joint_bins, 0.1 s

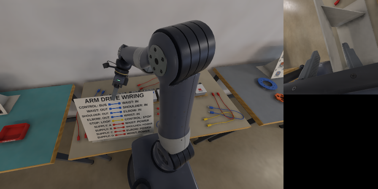R joints -18 25 90 34 86 -71, 361 230 309, -44 44 -78, 86 -4 -51, 50. Torso joints 574. Base. Head -10 54. Camera 13 141 770, 58 -10 -81, -18 -98 0

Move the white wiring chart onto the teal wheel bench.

126 129 131 129 124 127 116 128 128 128 128 128 128
